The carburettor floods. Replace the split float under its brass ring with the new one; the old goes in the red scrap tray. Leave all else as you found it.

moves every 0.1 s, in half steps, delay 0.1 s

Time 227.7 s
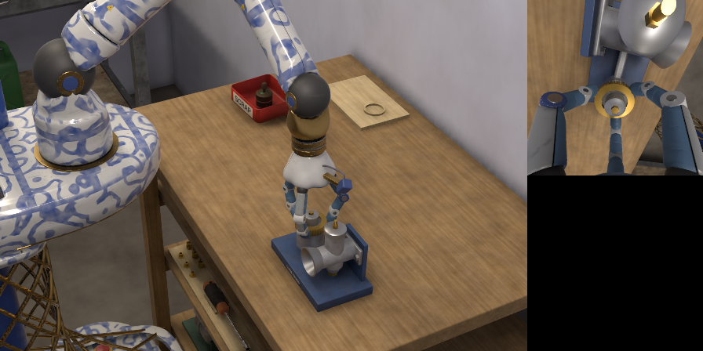C537 R519756555503600492400503497052t500465646i530515646m471518645e474649614

R500500500502550494500
R500500500501540496500t500514496m510487496
R500500500499532497500
R500500500499520497500i481499495m509484496
hold
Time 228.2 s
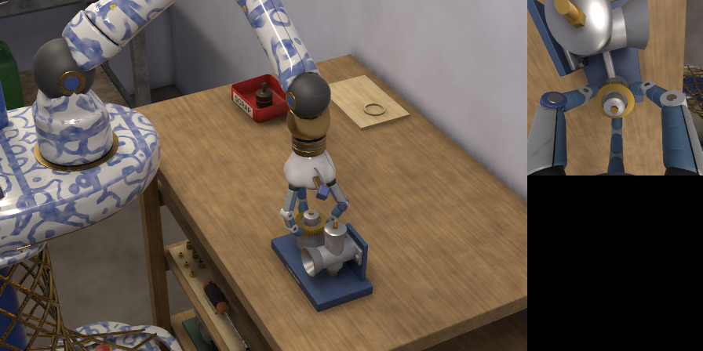C537 R519756555504600492406506535053t500465646i531513646m473520645e475652616

Ri480501494m507482496
hold
Rt500510497i487498496m508489497
R497500501t500503499i495500499m504499499
R497500501500502500500t500499500i500500501m502503500
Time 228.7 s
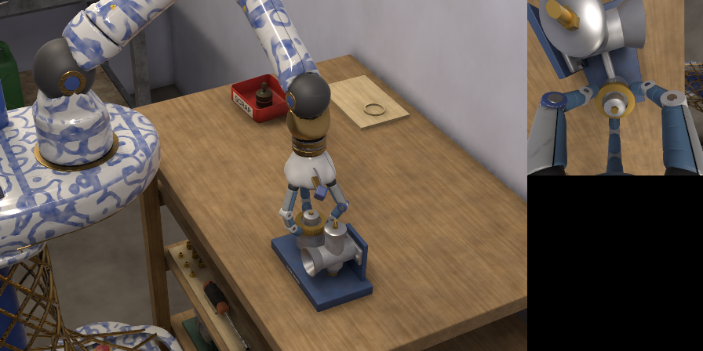C537 R519756556504600492407507535053t500465646i532513646m470517645e475651616

R498500499500500500500t500498500i500501500m501503500
R498498499t500498500i501501500m500504500
R498480499t500498500i501502500m499503500
R500458500t500495500i505504500m496504500
R499444502t500495500i504505500m494502500
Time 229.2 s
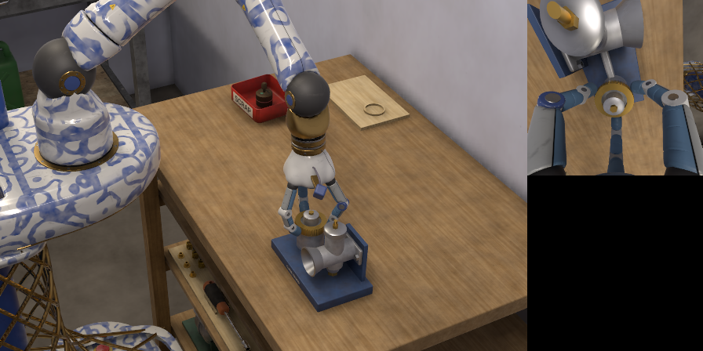C537 R519753555504600492407507535059t500462647i534515646m469521646e473649617

R500438500i503505500m495500501
R500426500i501504500
R497416501500502500500t500498500i502503500m497500501
R484424506t500492500i507505500m493503500
R468440513t500487500i511507500m488506500e460470517
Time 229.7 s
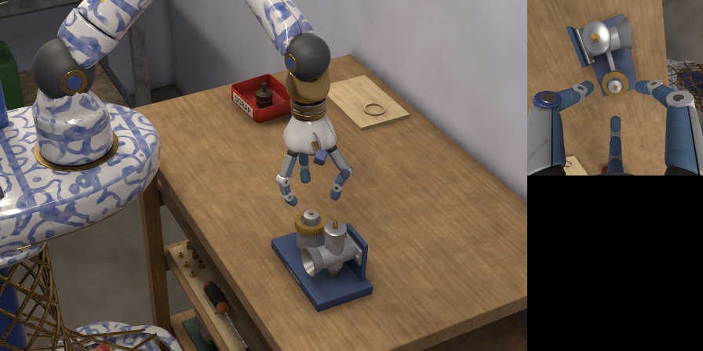C537 R518734556505600491407507536071t500456647i538521646m463522647e464641618

R449456517t500487500i511507500m488506500
R435468522t500492500
R439480520m496502500
R454486515
R477494509
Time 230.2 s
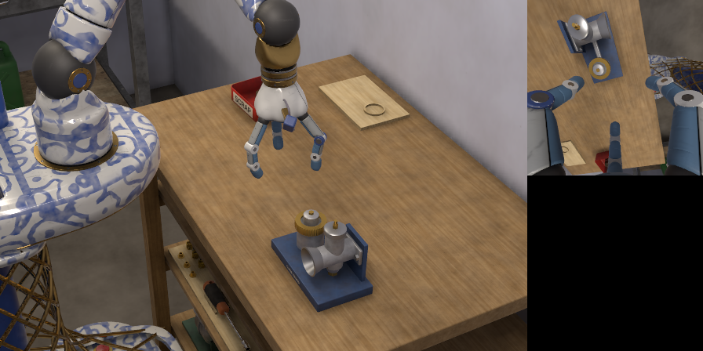C537 R504724561505600492407508536099t500442647i550528646m450528647e450632623

hold
hold
hold
hold
hold
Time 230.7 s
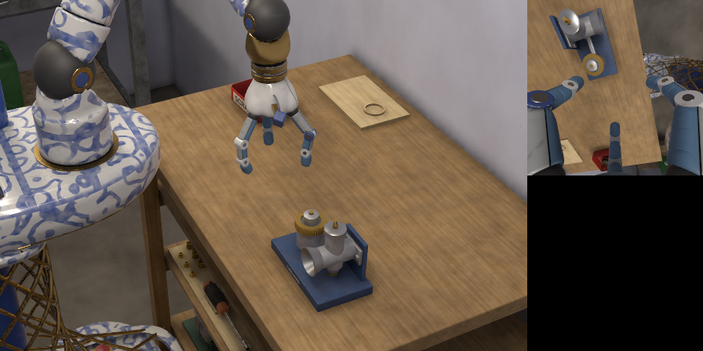C537 R502724561504600492407507536099t500442647i550528646m450529647e449632623

hold
hold
hold
hold
hold
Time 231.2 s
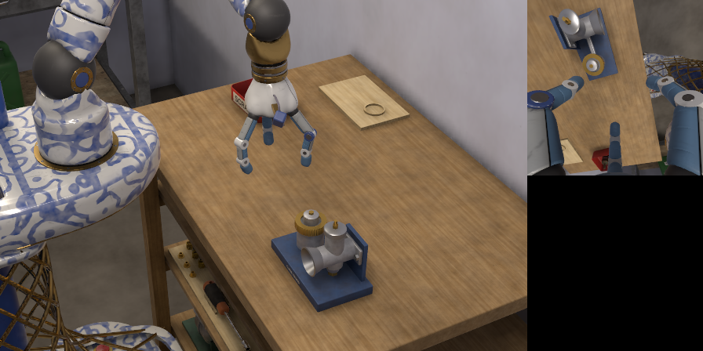C537 R503724561504600492407507536099t500442647i550528646m450529647e450632623

hold
hold
hold
hold
hold
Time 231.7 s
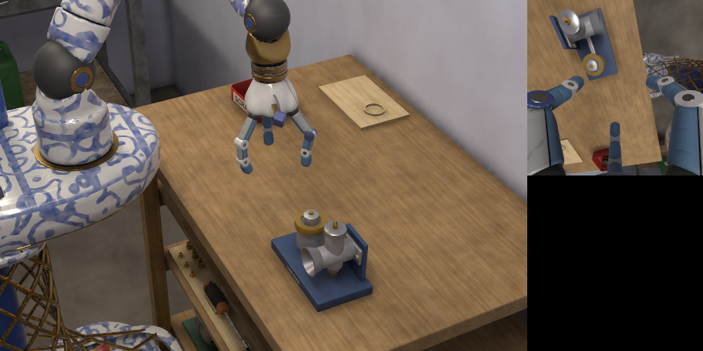C537 R503724561504600492407507536099t500442647i550528646m450529647e450632623

done
